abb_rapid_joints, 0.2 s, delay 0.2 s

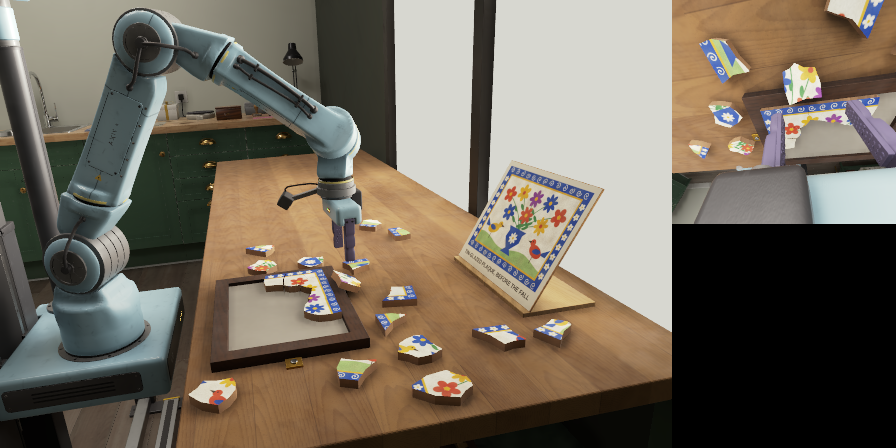R joints 17 22 7 105 -20 62 -30, 519 -97 90, 0 0 -100, 7 -100 0, 62. Torso joints 375. Base. Camera 358 -933 397, 18 94 -30, 98 -20 -5
MoveAbsJ [17.2,22.1,6.9,105.3,-20.0,61.9,-29.6], vmax, fine, tool0;
g_MoveTo 61.6;
Set_torso [374.9];
Set_base [0.0,0.0,0.0];

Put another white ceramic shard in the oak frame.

MoveAbsJ [16.4,23.7,6.4,103.5,-20.0,62.1,-27.2], vmax, fine, tool0;
Set_base [0.1,0.0,0.0];
